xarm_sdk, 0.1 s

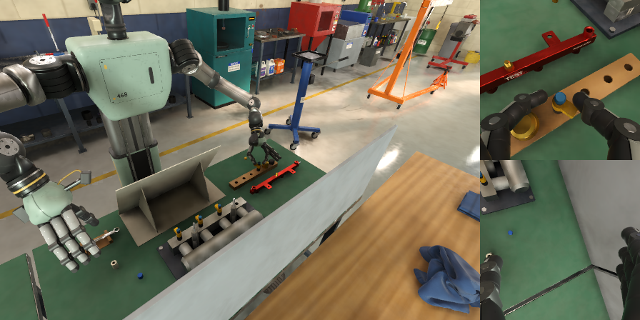R 578 -315 351, 42 27 -87, 90 -26 36, 126, tips 0 -75 145, 23 74 147, 0 74 147, -23 74 147. L 378 447 76, 65 -42 -64, -55 -84 -1, 27, tips 0 23 145, 23 -103 129, 0 -21 147, -23 -102 129. Base. Camera 1022 -284 833, -58 54 -61, 65 76 5
right.set_servo_cartesian([577.7, -315.5, 351.3, 157.7, -20.6, 82.0])
right.set_gripper_position(850)
right.move_thumb(0.0, -75.3, 145.1)
right.move_index(23.0, 73.7, 146.7)
right.move_middle(0.0, 73.7, 146.7)
right.move_ring(-23.0, 73.7, 146.7)
left.set_servo_cartesian([377.8, 447.0, 76.1, -179.5, -50.4, -33.8])
left.set_gripper_position(184)
left.move_thumb(0.0, 23.5, 145.3)
left.move_index(23.0, -102.5, 129.0)
left.move_middle(0.0, -21.5, 146.8)
left.move_ring(-23.0, -102.4, 129.4)
base.move(0.0, 0.0, 0.0)

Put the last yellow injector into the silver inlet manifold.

right.set_servo_cartesian([577.6, -315.5, 351.4, 157.7, -20.6, 82.0])
right.move_index(23.0, 73.6, 146.8)
right.move_middle(0.0, 73.6, 146.8)
right.move_ring(-23.0, 73.6, 146.8)
left.set_servo_cartesian([376.9, 448.2, 76.2, -179.5, -50.4, -33.1])
left.set_gripper_position(108)
left.move_thumb(0.0, 17.8, 145.3)
left.move_index(23.0, -101.7, 129.8)
left.move_middle(0.0, -15.5, 146.8)
left.move_ring(-23.0, -102.6, 129.7)
base.move(-0.1, 0.1, 0.0)
